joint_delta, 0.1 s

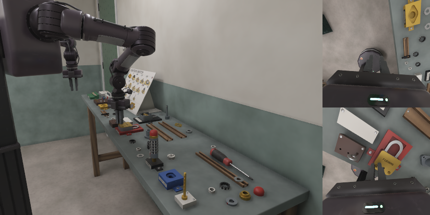R joints 79 28 -109 101 -68 -15 -33, 398 -87 49, 0 0 -100, 27 -96 0, 8. L joints 95 80 -105 117 -81 -4 -4, 381 362 171, 0 0 -100, 77 -64 0, 18. Torso joints 850. Base. Camera -245 -999 411, 70 67 -26, 69 -72 -1

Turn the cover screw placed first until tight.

R474511533497482484775492 L501500500500499500500500 B500500500
